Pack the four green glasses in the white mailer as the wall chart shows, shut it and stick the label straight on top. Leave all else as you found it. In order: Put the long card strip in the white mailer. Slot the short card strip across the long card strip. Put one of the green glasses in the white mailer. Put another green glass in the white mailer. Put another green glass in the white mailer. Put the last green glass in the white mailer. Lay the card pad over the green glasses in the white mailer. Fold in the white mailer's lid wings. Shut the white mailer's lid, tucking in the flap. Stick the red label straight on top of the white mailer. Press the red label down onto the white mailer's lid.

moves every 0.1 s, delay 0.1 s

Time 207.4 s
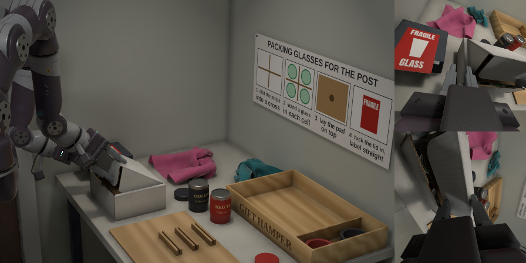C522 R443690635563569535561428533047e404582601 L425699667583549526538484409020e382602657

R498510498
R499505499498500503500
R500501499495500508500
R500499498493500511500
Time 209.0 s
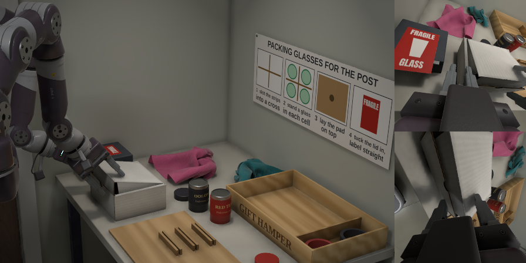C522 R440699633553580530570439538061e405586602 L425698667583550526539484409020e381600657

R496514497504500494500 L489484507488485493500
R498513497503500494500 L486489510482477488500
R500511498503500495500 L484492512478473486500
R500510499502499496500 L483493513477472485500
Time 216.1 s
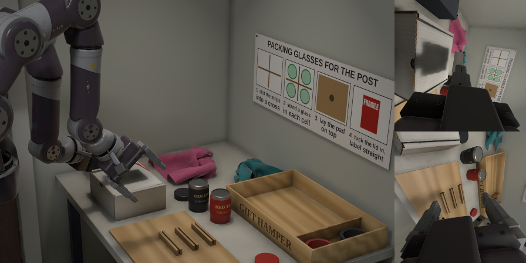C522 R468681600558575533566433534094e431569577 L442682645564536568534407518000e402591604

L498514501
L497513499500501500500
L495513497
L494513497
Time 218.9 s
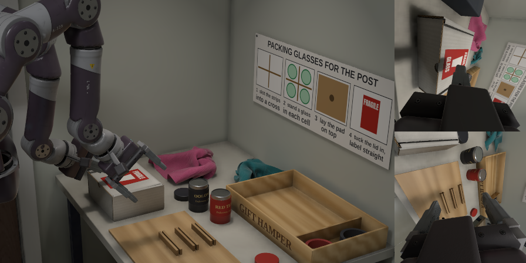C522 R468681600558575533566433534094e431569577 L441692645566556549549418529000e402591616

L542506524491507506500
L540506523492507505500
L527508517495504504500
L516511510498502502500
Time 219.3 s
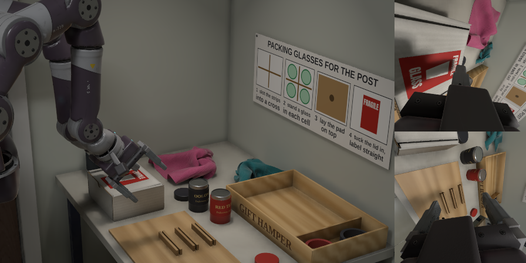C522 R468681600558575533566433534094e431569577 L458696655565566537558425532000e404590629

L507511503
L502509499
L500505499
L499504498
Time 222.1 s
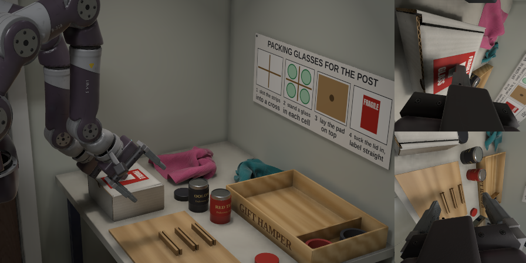C522 R467681600558575533566433534094e431569577 L448699649566566536558425532000e403592626

L499500499
L497497498
L491497495
L486499492
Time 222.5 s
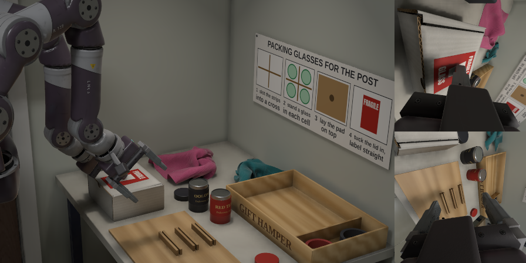C522 R468681600558575533566434534094e431569577 L447699648565567536558425532000e403592626

L489503493
L495506497
L499505499
L499504499
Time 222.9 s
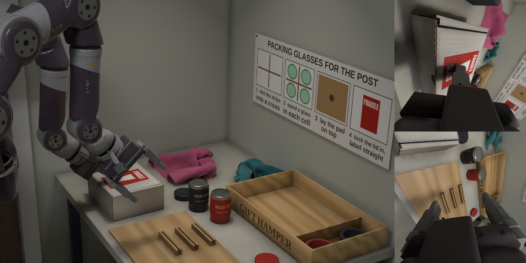C522 R467681599558575533566433534094e431569577 L443699646566566537558425532000e403592624

L498500499
L497497498
L491497495
L486499492
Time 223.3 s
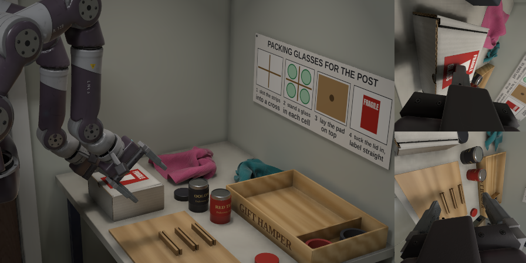C522 R468681600558575533566433534094e431569577 L442699645565567536559425532000e402591624

L489503494
L496506497
L499505499
hold
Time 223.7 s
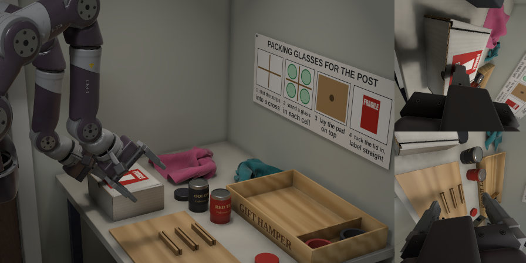C522 R467681600558575533566433534094e431569577 L439699644566566536558425532000e402593623

hold
hold
hold
L498494499
L495482501499500501540
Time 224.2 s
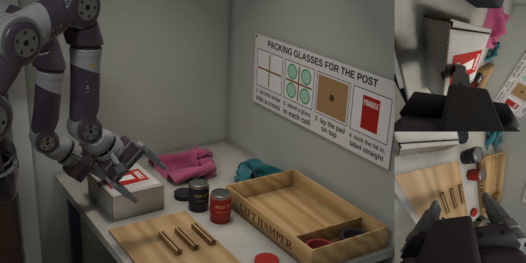C522 R467681600558575533566433534094e431569577 L439699644566566536558425531000e401591622

L492471512499500500540
L487467525500500500540
L484468536500500500524
L483471543
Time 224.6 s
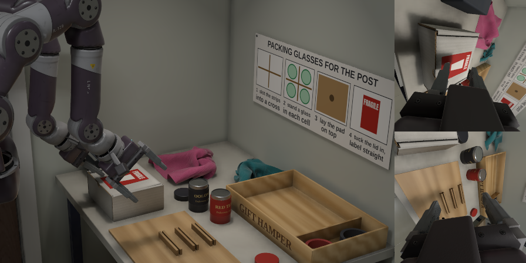C522 R468681599558575534566433534094e431569577 L435687651565567536558425532057e393578632

L483472545
L484474541
L487480531
L491486521
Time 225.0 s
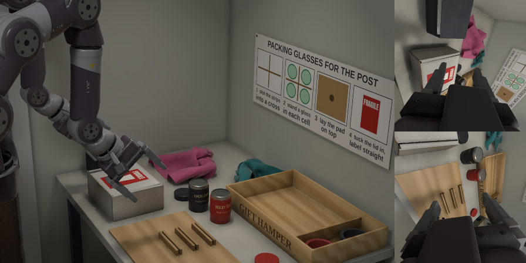C522 R468681600558575533566433534094e431569577 L428676670566567535558425532060e381568643

L496492510
hold
hold
L499500499
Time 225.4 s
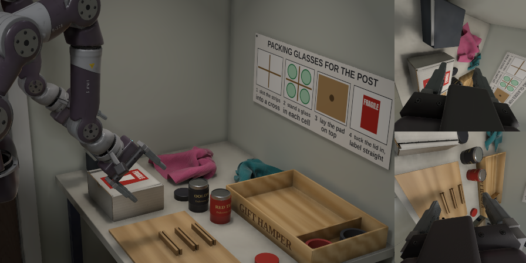C522 R467681600558575533566433534094e431569577 L427673674565567536559425532060e379567644

hold
hold
hold
hold
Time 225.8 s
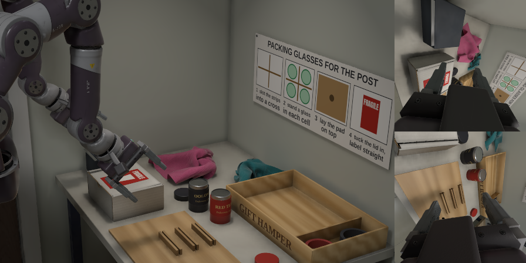C522 R467681600558575533566433534094e431569577 L426673674565567536559425532060e379567645

hold
hold
hold
hold
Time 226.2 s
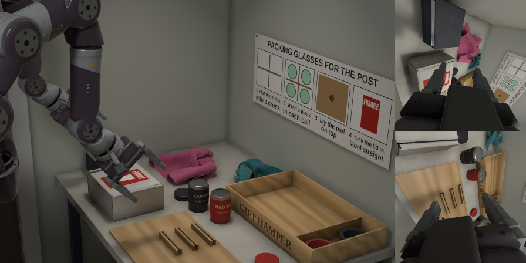C522 R468681600558575533566433534094e431569577 L426673674565567536559425532060e379567645

done
